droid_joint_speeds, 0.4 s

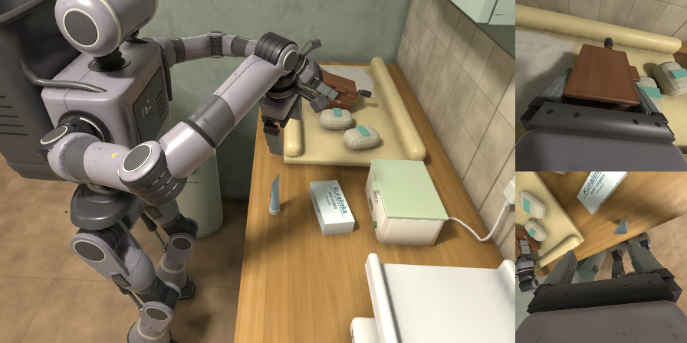R joints 108 32 -76 78 -73 99 73, 502 -150 250, 12 29 -95, -35 -89 -31, 94. L joints 72 56 -68 94 -138 52 48, 645 341 112, 85 1 -52, 1 -100 0, 94. Torso joints 386. Camera 507 -830 708, -8 76 -65, 99 10 0

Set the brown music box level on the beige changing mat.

[0.00, 0.00, 0.00, 0.00, 0.00, 0.00, 0.00, 0.00, -0.11, 0.10, 0.00, 0.16, -0.10, -0.02, 0.13, 0.43, 0.000]
